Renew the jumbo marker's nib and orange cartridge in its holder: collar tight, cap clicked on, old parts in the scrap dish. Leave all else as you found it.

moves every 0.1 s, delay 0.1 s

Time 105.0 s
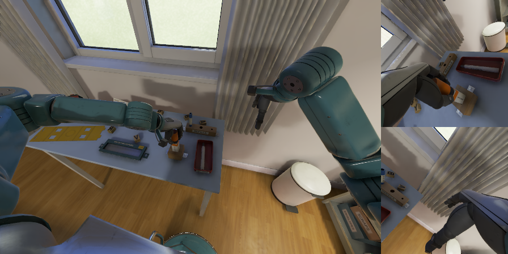C546 R557573340500600500529500596096t515488623i521606624m504606625e592565273 L480605338499600500432499426021t515471624i524435625m505435625e394544310

L500500500500540499500
L500501500500537499500
L500501501500537500500
L500501501500538500500e511508508
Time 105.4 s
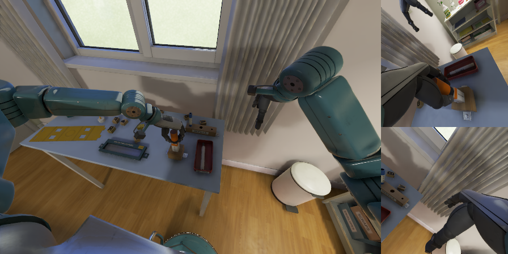C546 R557573340500600500529500596096t515488623i521606624m504606625e592565273 L480605338500600500403500475021t515471624i524435625m505435625e391538309

L500501500500539500500e513517509
L500501500500544500500
L500501499500551500500
L501501499500554500500
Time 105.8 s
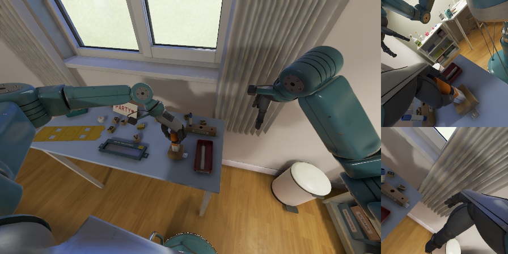C546 R557573340500600500529500596096t515488623i521606624m504606625e592565273 L480605338500600500406500535020t516470624i524434625m505435625e397543313

L500501499500555500500e545504521
L500501499500548501500t500483495i498510497m501507497
L500501499500537501500t497483495
L500500499500522500500t494483495
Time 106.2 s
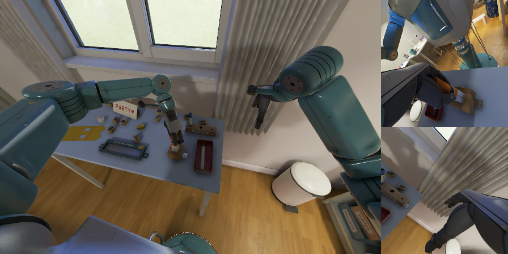C546 R557573340500600500529500596096t515488623i521606624m504606625e592565273 L480605338500600500452500588020t521470624i524434625m505437624e414546321

Lt491483494m501505498
L499500499501503501500
Lt489483494
Lt491485495i499508497m501504498
